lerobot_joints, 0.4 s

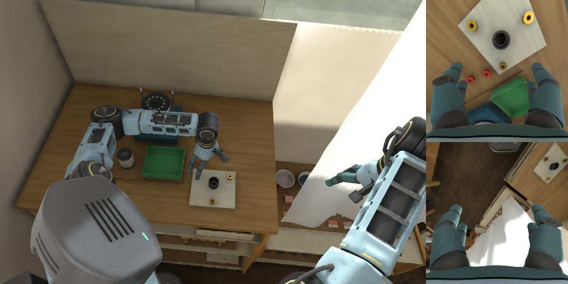R joints 131 -2 -136 30 -32 107 113, 560 -108 475, 0 0 -100, 0 100 0, 112, tips 19 -66 131, 19 66 131, -19 66 131, -19 -66 131. L joints 39 63 -46 108 69 -94 55, 441 314 111, 0 0 -100, -95 -32 0, 112, tips 19 65 131, 19 -64 132, -19 -64 131, -19 64 131. Torso joints 784. Base. Camera 137 -150 1052, 33 46 -82, 86 -51 5
{"right_j1.pos": 131.1, "right_j2.pos": -1.8, "right_j3.pos": -135.7, "right_j4.pos": 30.2, "right_j5.pos": -32.3, "right_j6.pos": 106.8, "right_j7.pos": 113.3, "right_grip.pos": 100, "right_thumb_x.pos": 18.6, "right_thumb_y.pos": -65.8, "right_thumb_z.pos": 131.2, "right_index_x.pos": 18.6, "right_index_y.pos": 65.7, "right_index_z.pos": 131.2, "right_middle_x.pos": -18.6, "right_middle_y.pos": 65.7, "right_middle_z.pos": 131.2, "right_ring_x.pos": -18.6, "right_ring_y.pos": -65.7, "right_ring_z.pos": 131.2, "left_j1.pos": 39.2, "left_j2.pos": 62.7, "left_j3.pos": -45.6, "left_j4.pos": 108.3, "left_j5.pos": 69.0, "left_j6.pos": -93.6, "left_j7.pos": 54.7, "left_grip.pos": 100, "left_thumb_x.pos": 18.6, "left_thumb_y.pos": 64.6, "left_thumb_z.pos": 131.4, "left_index_x.pos": 18.6, "left_index_y.pos": -64.4, "left_index_z.pos": 131.6, "left_middle_x.pos": -18.6, "left_middle_y.pos": -64.0, "left_middle_z.pos": 131.3, "left_ring_x.pos": -18.6, "left_ring_y.pos": 64.2, "left_ring_z.pos": 131.4, "t1.pos": 783.8, "forward.pos": 0.0, "left.pos": 0.0, "turn_left.pos": 0.0}

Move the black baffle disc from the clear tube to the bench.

{"right_j1.pos": 131.0, "right_j2.pos": -1.8, "right_j3.pos": -135.8, "right_j4.pos": 30.0, "right_j5.pos": -32.3, "right_j6.pos": 106.8, "right_j7.pos": 113.2, "right_grip.pos": 100, "right_thumb_x.pos": 18.6, "right_thumb_y.pos": -65.8, "right_thumb_z.pos": 131.2, "right_index_x.pos": 18.6, "right_index_y.pos": 65.7, "right_index_z.pos": 131.2, "right_middle_x.pos": -18.6, "right_middle_y.pos": 65.7, "right_middle_z.pos": 131.2, "right_ring_x.pos": -18.6, "right_ring_y.pos": -65.7, "right_ring_z.pos": 131.2, "left_j1.pos": 39.7, "left_j2.pos": 78.8, "left_j3.pos": -37.7, "left_j4.pos": 106.2, "left_j5.pos": 82.5, "left_j6.pos": -94.9, "left_j7.pos": 33.8, "left_grip.pos": 100, "left_thumb_x.pos": 18.4, "left_thumb_y.pos": 66.2, "left_thumb_z.pos": 131.2, "left_index_x.pos": 18.6, "left_index_y.pos": -66.5, "left_index_z.pos": 131.3, "left_middle_x.pos": -18.6, "left_middle_y.pos": -66.5, "left_middle_z.pos": 130.8, "left_ring_x.pos": -18.6, "left_ring_y.pos": 66.5, "left_ring_z.pos": 130.9, "t1.pos": 783.8, "forward.pos": 0.0, "left.pos": 0.0, "turn_left.pos": 0.0}
